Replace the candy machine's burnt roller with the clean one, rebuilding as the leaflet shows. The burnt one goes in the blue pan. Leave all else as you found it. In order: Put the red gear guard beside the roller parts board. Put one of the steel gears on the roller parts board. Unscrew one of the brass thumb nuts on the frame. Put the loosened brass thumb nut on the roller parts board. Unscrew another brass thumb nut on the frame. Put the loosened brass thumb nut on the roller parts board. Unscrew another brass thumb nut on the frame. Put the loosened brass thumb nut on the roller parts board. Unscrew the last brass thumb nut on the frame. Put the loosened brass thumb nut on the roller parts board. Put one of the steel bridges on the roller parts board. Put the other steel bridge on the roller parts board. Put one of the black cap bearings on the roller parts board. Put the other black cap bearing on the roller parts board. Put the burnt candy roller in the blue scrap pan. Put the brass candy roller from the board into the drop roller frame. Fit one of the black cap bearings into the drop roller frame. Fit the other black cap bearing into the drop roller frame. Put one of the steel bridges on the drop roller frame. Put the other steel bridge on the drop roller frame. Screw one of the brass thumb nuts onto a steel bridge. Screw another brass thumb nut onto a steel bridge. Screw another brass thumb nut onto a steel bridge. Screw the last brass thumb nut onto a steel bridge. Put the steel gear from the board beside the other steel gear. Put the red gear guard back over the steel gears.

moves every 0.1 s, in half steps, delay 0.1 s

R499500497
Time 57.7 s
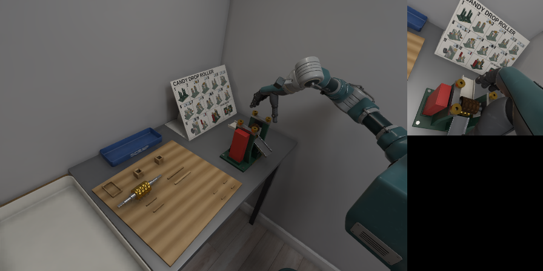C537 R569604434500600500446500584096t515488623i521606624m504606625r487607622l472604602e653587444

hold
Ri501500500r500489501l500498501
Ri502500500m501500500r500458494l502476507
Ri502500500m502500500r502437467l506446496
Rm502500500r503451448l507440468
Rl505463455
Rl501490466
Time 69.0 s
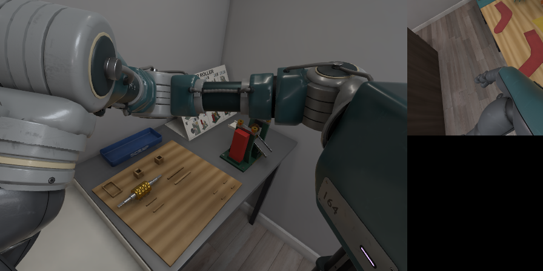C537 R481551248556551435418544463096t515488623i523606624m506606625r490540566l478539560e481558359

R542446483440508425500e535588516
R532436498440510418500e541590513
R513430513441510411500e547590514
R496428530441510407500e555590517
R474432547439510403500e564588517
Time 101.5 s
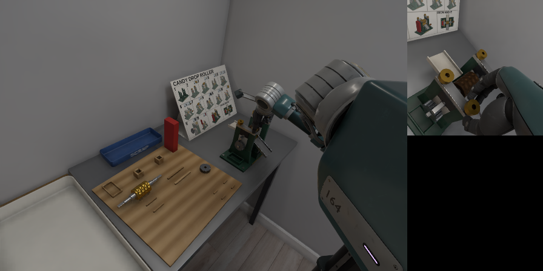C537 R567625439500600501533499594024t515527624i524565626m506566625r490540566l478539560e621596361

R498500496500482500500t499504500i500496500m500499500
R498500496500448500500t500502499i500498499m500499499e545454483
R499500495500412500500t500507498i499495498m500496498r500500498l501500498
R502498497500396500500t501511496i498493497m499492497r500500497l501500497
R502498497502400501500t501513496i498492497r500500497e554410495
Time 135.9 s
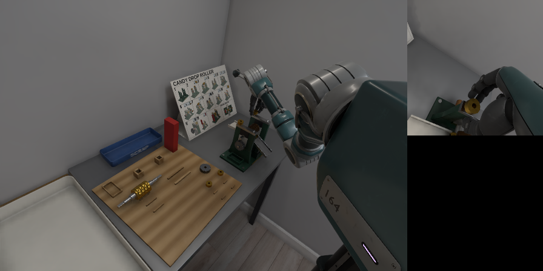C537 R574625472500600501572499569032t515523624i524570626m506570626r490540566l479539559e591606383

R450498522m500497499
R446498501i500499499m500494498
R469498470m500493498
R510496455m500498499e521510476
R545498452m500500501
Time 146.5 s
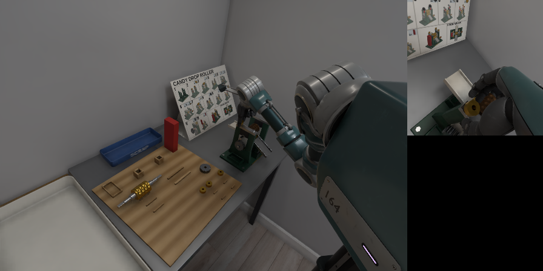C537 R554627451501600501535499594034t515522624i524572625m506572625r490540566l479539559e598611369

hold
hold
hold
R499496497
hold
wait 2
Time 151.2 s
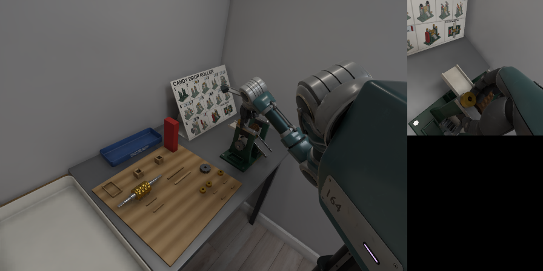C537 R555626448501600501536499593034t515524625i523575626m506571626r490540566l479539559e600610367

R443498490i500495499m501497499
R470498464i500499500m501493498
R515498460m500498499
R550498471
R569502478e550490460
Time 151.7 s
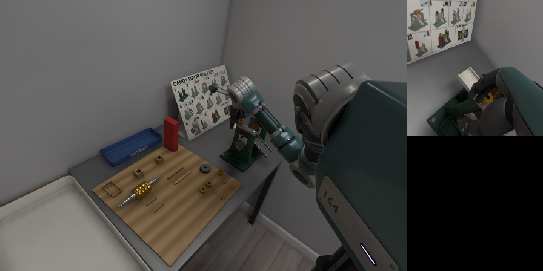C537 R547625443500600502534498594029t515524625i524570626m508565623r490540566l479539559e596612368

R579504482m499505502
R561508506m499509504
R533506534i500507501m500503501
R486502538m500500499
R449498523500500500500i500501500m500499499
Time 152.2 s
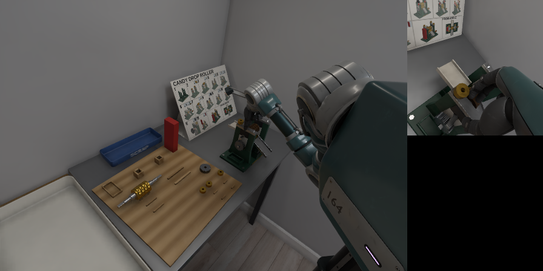C537 R560626445500600501535499594032t515524625i524570625m506571626r490540566l479539559e603610363

R431496515m500499500
R431496510i500496500
R444498488i500495500
R469498466i500499500m501493499e492506498
R512498460m500497499e520500477
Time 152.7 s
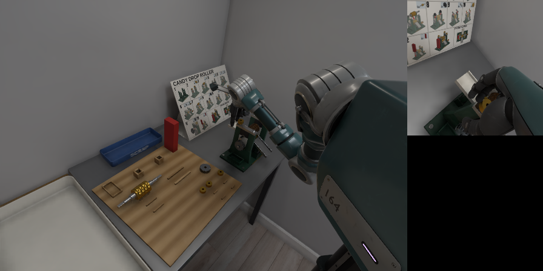C537 R545626447501600501535499594031t515524625i524569626m506571626r490540566l479539559e594611372

R550498471e540496468
R569500478m499501500e545494459
R579504482e546492458
R561508506m499509504
R536506533i500507501m500503501
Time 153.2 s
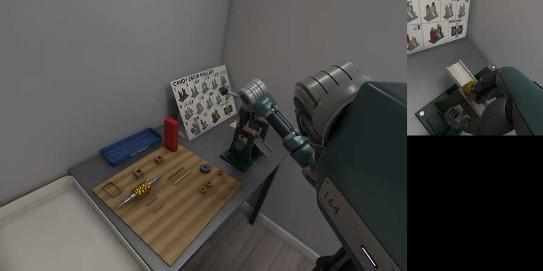C537 R556625440501600502534498594028t515524625i523564624m506569625r490540566l479539559e602610364

R487502537
R453498524i500501500m500499499
R459498518
R483498520i500496500
R501498514i500495499
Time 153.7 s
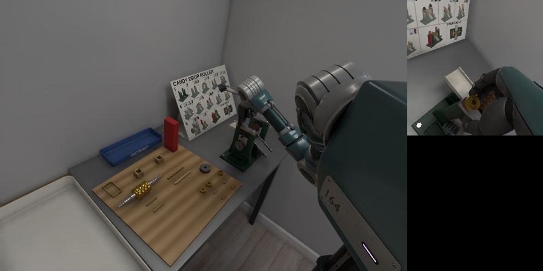C537 R554626449501600501535499594032t515524625i524573626m506570625r490540566l479539559e599610369

hold
R501500498i501500500
Ri500501500
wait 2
R495498485
R487498476
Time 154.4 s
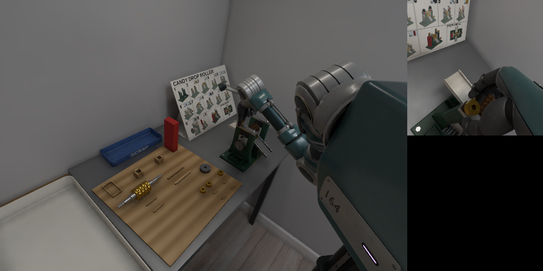C537 R554626450500600501535499594031t515524625i524570625m506570625r490540566l479539559e599610370

R466498487
R448498502e468500530
R446498489i500497500m501494499e472502523
R467500466m501492499e489506498
R511498462m500494499e516506477
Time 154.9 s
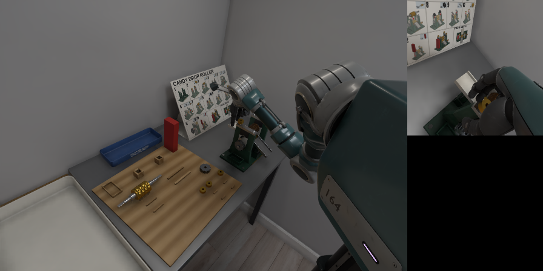C537 R546625448501600501535499594032t515524625i524570625m506571625r490540566l479539559e595610373

R548498470m500499500e537498466
R569500478m499501500
R579504482m499506502
R559508507m499510503
R533506534i500507502m500503501
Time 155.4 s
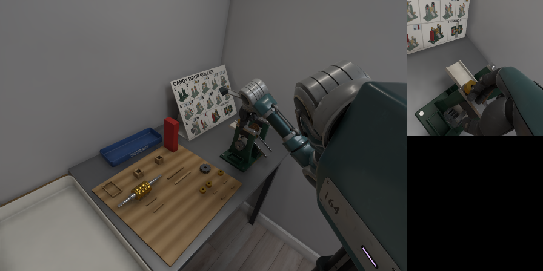C537 R557625440501600502534498594028t515524625i524565624m506569625r490540566l479539559e602610364

R486502538i500504501
R455498525i500501500m500499500
R459496518
R484498519i500496499
R501498514i500495499
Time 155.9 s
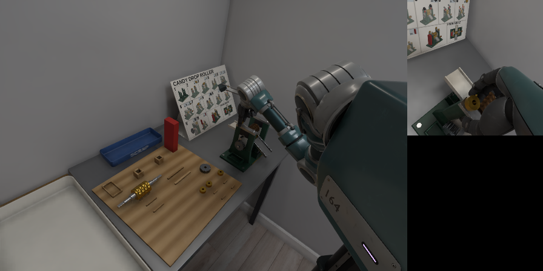C537 R554625449501600501535499594032t515524625i524571626m506570626r490540566l479539559e599610370

Ri500498500
Ri501500500
R499500497i500501500
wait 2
Rt500503500i500497500m500497500
R499500497500498500500t500505500i500495500m500494500
R499500497500496500500t500505500
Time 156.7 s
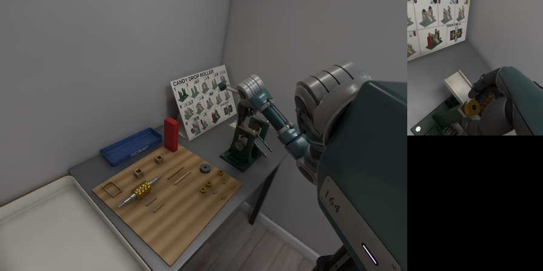C537 R554625450500600501535499594030t515524625i524569625m506569626r490540566l479539559e599610370

R499498497500494500500t500505500i500495500m500494500
R499498497500490500500t500505500i500495500m500499499e513492501
R499498497500482500500t500500499i500497500e522488499
R499500497500446500500t500505498i499498499m500496498r500500499
R499500497500410500500t500510497i499497498m500493498r500500497l500500497
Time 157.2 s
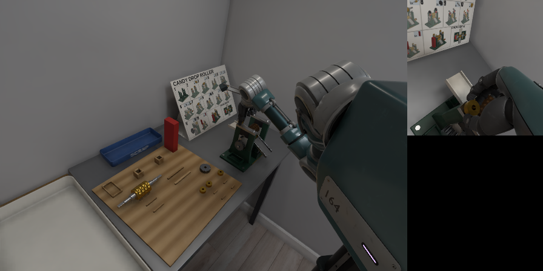C537 R554625450500600501524499597020t515529624i524564626m506565625r490540566l479539559e604607369

R502498497502388501500t500511497i499497498m500493498l501500497
R502496497502384501500t500511497i499496499m500493498r500500497
R501496498501386503500t499512497i499495499m500492498r500500497l501501498
R500496500499388502500i499494499m500491497l500500498
R500496500499388502500r500500497l500500498e522436553
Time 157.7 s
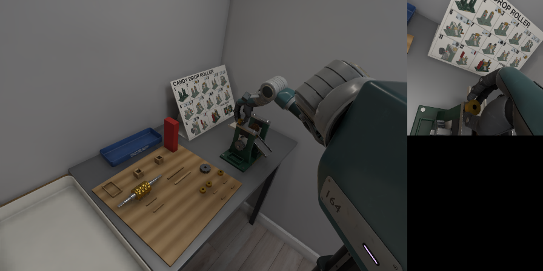C537 R554626450501600500443500582017t517532624i523563625m506564626r490540562l479539556e621593369

R500496500502388501500t498512496r500500497l500500498e485476556
R499498502502386501500l500501498e442524559
R498496499501388503500r499501498l500501498e424530569
R498490499499422502500
R498480499499470502500
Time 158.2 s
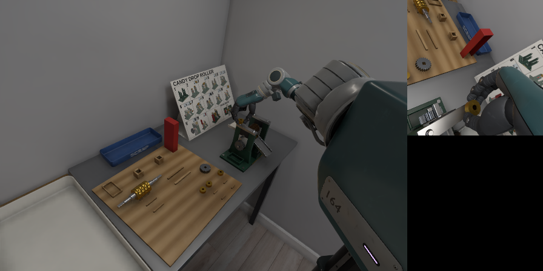C537 R555625450500600501400500492017t516531624i523563625m507564626r490540558l479540552e614588384

R494474490500510500500t499511497i500496499m499493497r500501498l500501499
R488474477500528500500t499508498i500498499m499494498
R475482452500528500500r500501499l500501499
R461492428500522500500r500502499
R448506404500516500500t499509497
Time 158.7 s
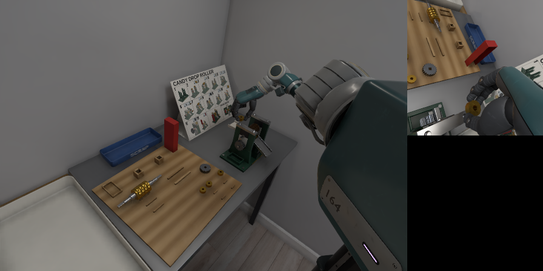C537 R553620447500600501400500500018t515531624i524562625m506564626r490542556l478542551e617589380

R442520391500514500500t500511497i500497499m500493497e501542436
R444548395500514500500t500512497i499496499m500492497
R451578410500514500500e493542429
R459602424498514499500t500513496e492538428
R464612432499514502500
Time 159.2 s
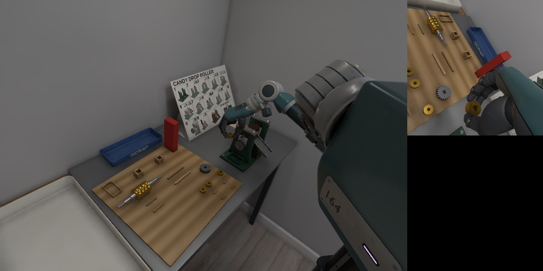C537 R540629423500600501401500514017t515531624i523562625m506564626r490543556l478542551e617599363

R464614435499514502500
R466614436500514500500e494518448
R474606450501510498500e508498479
R486596469500506500500e508494498
R495574485e499500502
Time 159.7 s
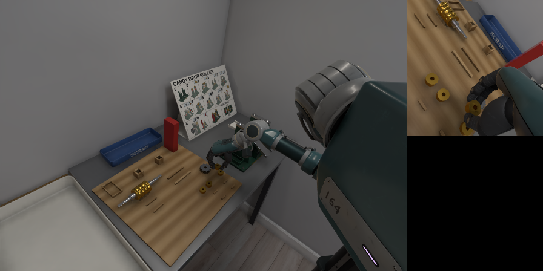C537 R531658408501600501403501525017t515531624i523562625m506564626r490543556l478542551e615605349

R499552495e496504502
R499526497e496504502
Rt499508498i500498499m500493497e497502501
R499500497t499507498
hold
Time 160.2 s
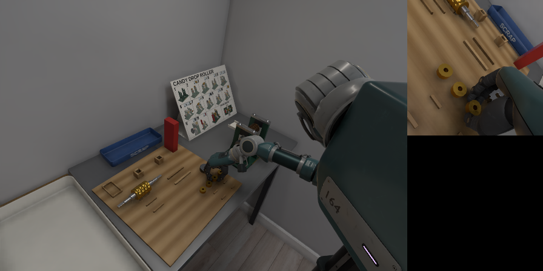C537 R531670406500600500403500526017t515531624i523563625m506564626r490543556l478542551e614606348

Rt500508498
R498500499501500498500t500505499i500499500m500496499
R498498499t500501500i500500501m500499500
Rt500499500i500501500m500501500
Rt500499500i500502500m500502500
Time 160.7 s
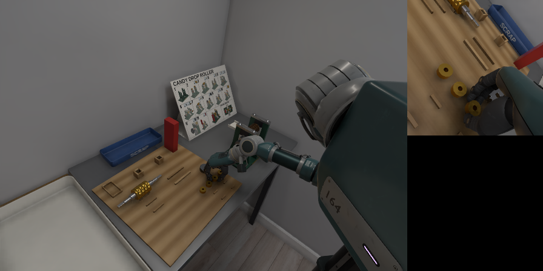C537 R531670406501600501403500526019t515530624i524563625m506564626r490543556l478542551e614606348

R501490498t500498500i500503500m500502500
R499472497t500498500i500503500m500503500
R500452500500504500500t500494500i500507500m500506500r500498502l500499502
R502434504500512500500t500494500r500499504l501498503e520482510
R510426511500526500500m500503499r500497505l501498506e525476508
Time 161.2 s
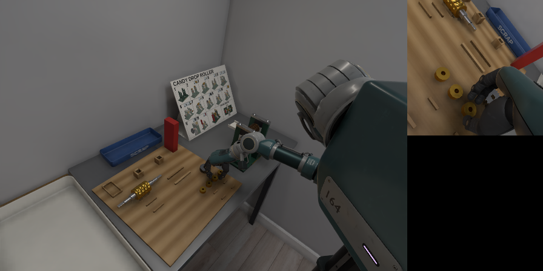C537 R531665406501600501404500527027t515526625i524567625m506569626r490542556l478542551e616605349

R518426520500544500500r500499506e525478501
R524426530500562500500l500500503e520482498
R529420538500578500500r500501503l500500502e519482504
R531412542500588500500r500500502l500500502e504494509
R532410544500592500500r500500502e475522506
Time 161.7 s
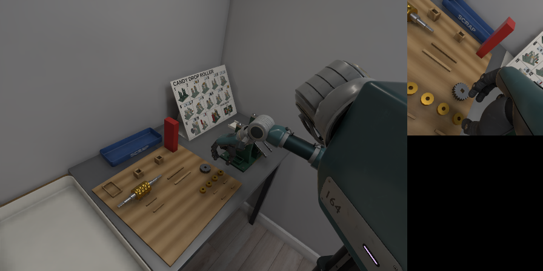C537 R536646412500600500423500564035t515522624i524571625m506572625r490541564l479540558e621599349

R532410547500594500500e446548512
R534416548501594498500e428554532
R540430554501594498500e421550551
R550454565499594497500e421540558
R557478573498592499500e425530560
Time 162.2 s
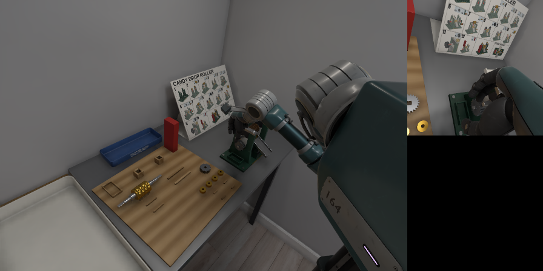C537 R545624425500600501492499600035t515522624i524572625m506572625r490541566l479540559e610608354

R555492572498586499500e433520558
R550500565499574497500
R541504552499560497500e443512541
R529512538499544497500e452512525
R516524521500526500500
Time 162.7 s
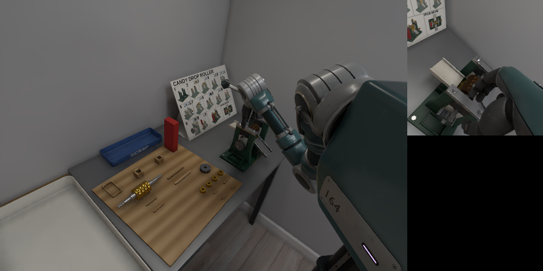C537 R560622442500600501561499579035t515522624i524572625m506572625r490541566l479540559e592614367

R507530509501512498500
hold
R499508497
hold
hold
